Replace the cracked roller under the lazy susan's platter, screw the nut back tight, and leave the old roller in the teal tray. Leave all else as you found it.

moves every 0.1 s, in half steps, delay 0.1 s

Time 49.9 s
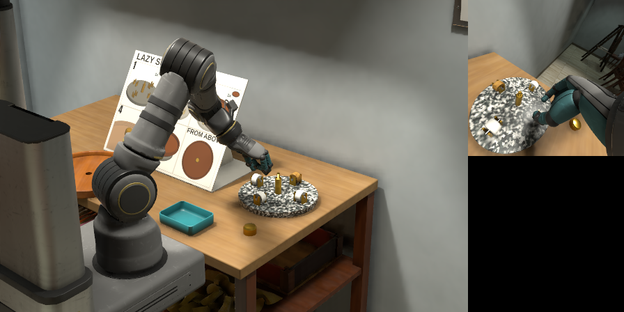C525 R515707676520591536580506441006t514525603i515550602m505537561e477619606

R580518581508512483500i498517503
R566516567505510486500
R547510547504506490500
R525506529504504493500
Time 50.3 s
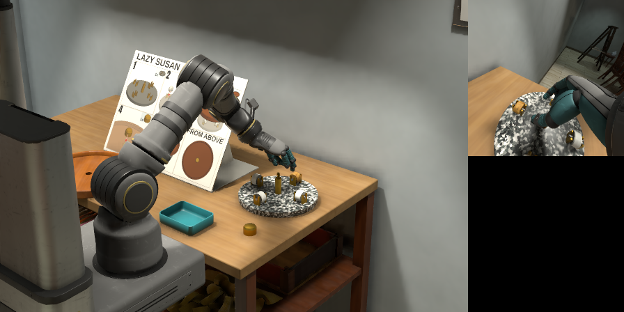C525 R529710689531588537576501435025t512514605i513565605m505537562e484631618

hold
hold
hold
R500500500
hold
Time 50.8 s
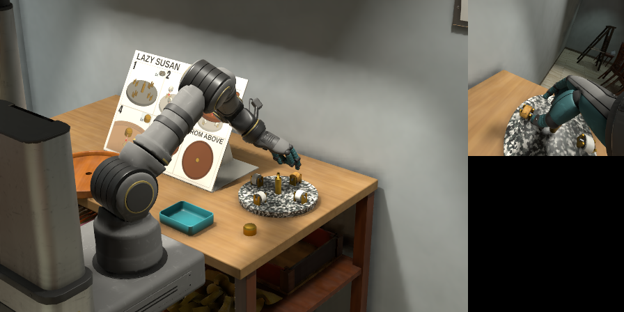C525 R531711691533586538575500434026t512513605i513566605m505537562e484634621

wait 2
R506514505
R512530511t500499500
R517544516
R519546518
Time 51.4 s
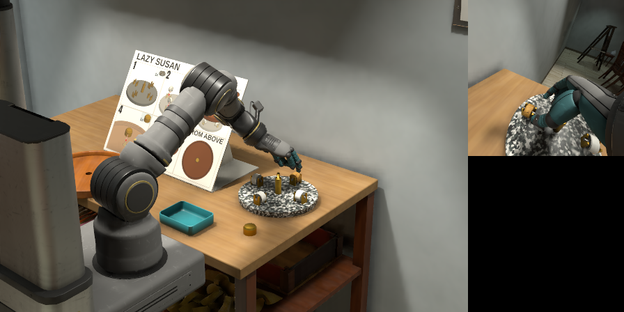C525 R532714693533587538575500434026t512513605i513566605m505537562e485636622

R517544516
R513538515
R507524510
hold
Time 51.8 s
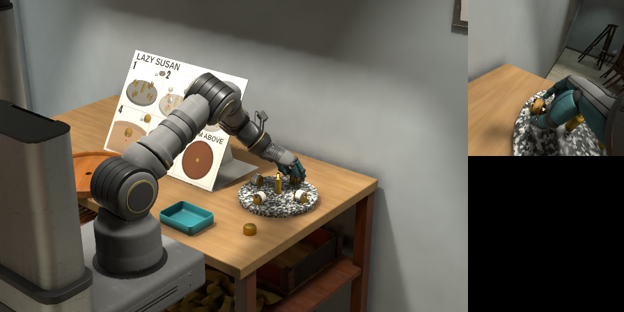C525 R535721696533587537575500434027t512512605i513566605m505537562e486643626

R503502500
Rt500503500i499498500
Rt500505500i499495500
Ri500495500
Rt500505500i500495500
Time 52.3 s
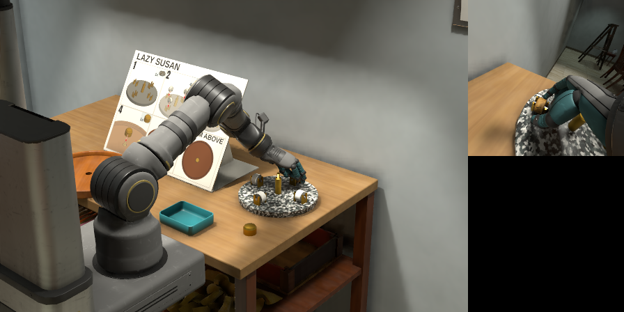C525 R535722696533586538575500434024t512514605i512564605m505537562e486644627

Rt500505500i500495500
Rt500505500
Rt500505500i500495500
Rt500505500i500497500
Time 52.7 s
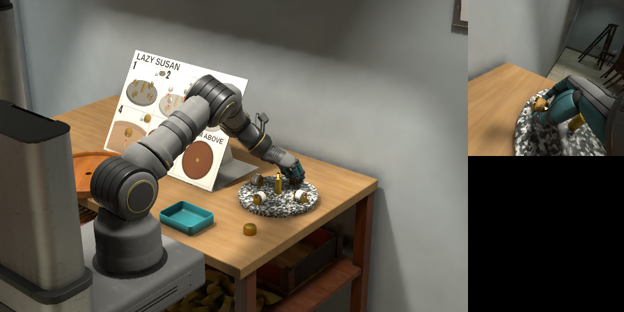C525 R535722696533586538575500434016t513520605i513559605m505537562e486644627

Rt500502499
Rt501507498i501493498m500500499
Rt501512497i502488497m500500497
Rt501514496i502486496
